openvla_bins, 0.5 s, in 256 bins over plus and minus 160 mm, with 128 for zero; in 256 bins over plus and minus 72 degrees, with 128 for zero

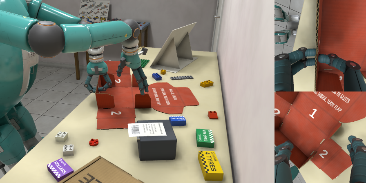R -24 -40 1021, 1 73 68, 71 48 -52, 126, tips 0 -75 145, 12 74 147, -12 74 147. L -170 3 1129, 3 92 39, 100 -5 6, 0, tips 0 3 125, 12 -12 129, -12 -13 129. Base. Camera 498, 1 -92 -40

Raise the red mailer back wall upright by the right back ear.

149 153 139 171 93 79 255 128 128 128 128 128 128 128 128 128 128 128 128 128 128 128 0 128 128 128 128 128 128 128 128 128 128 128 128
